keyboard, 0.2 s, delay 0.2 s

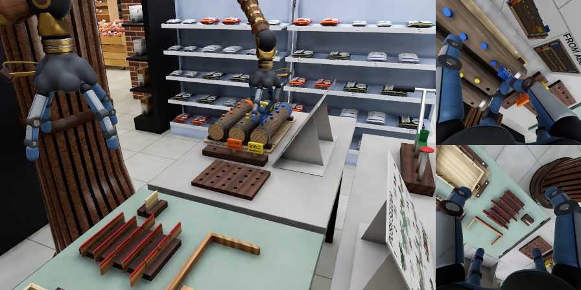R -327 282 706, 0 100 0, 48 0 87, 195, tips 0 -110 179, 109 0 179, 0 109 179, -109 0 179. L 183 453 1355, 0 100 0, 90 0 -43, 0, tips 0 6 178, 126 0 173, 0 -7 178, -127 0 172. Base. Camera 621, -1 41 91, 100 2 0

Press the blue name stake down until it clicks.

R> d1 L> a3 r15 s7 e2 thumb 0 27 10 index 16 0 -11 middle 0 -30 13 ring -17 0 -11
